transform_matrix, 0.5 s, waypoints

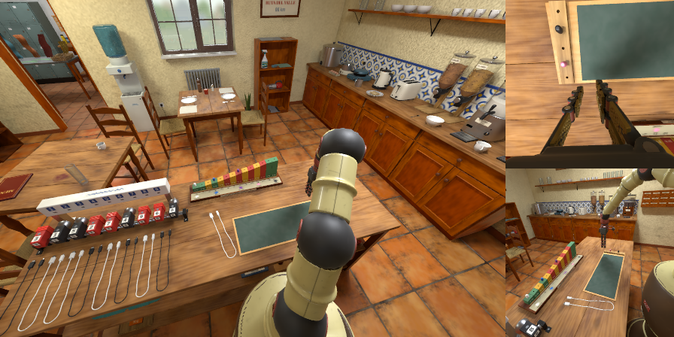R 371 -552 126, 1 1 -100, 38 92 1, 28. Base. Camera 41 134 947, 58 -45 -69, -61 -79 0
matrix: -0.923 0.384 0.005 0.371 0.384 0.923 0.005 -0.552 -0.003 0.007 -1.000 0.126; gripper: 0.028
base: 0.000 0.000 0.000

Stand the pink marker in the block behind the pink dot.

matrix: -0.923 0.384 -0.002 0.297 0.384 0.923 -0.002 -0.598 0.001 -0.002 -1.000 0.087
